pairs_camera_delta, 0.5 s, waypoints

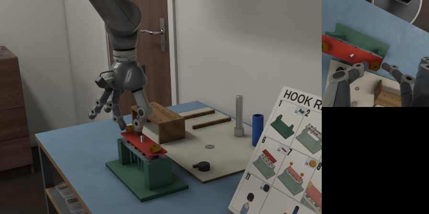R -84 46 1223, 4 95 30, -73 -18 66, 35, tips 0 -30 176, 30 122 160, 0 28 178, -30 125 157. Base. Camera 540, -5 -95 -31

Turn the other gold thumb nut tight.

position x=+0 y=+0 z=+0 rotation rx=+0.0 ry=+0.0 rz=-0.1 grip=-10 thumb thumb_x=+0 thumb_y=+5 thumb_z=+0 index index_x=+0 index_y=+3 index_z=-3 middle middle_x=+0 middle_y=-7 middle_z=+0 ring ring_x=+0 ring_y=+0 ring_z=+0
